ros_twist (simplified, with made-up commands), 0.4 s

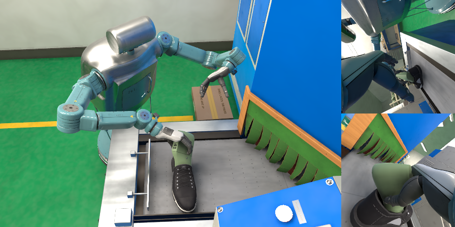R 653 -154 136, 42 11 -90, 84 32 43, 54, tips 22 10 125, 21 80 125, 4 77 125. L 581 155 200, 56 -67 -50, 77 64 0, 96, tips 15 12 123, 21 -106 124, 4 -106 125. Camera 1135 -699 1135, -49 49 -73, 73 69 -3

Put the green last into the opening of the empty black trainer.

right_twist: {linear: {x: 0.003, y: 0.002, z: -0.012}, angular: {x: 0.16, y: -0.40, z: -0.41}}
right_gripper: {position: 0.039}
right_thumb: {thumb_x: -0.004, thumb_y: 0.000, thumb_z: 0.000}
right_index: {index_x: 0.000, index_y: 0.000, index_z: 0.000}
right_middle: {middle_x: 0.002, middle_y: 0.002, middle_z: 0.002}
left_twist: {linear: {x: 0.000, y: 0.000, z: 0.000}, angular: {x: 0.00, y: 0.00, z: 0.00}}
left_gripper: {position: 0.096}
left_thumb: {thumb_x: 0.000, thumb_y: 0.000, thumb_z: 0.000}
left_index: {index_x: 0.000, index_y: 0.000, index_z: 0.000}
left_middle: {middle_x: 0.000, middle_y: 0.000, middle_z: 0.000}
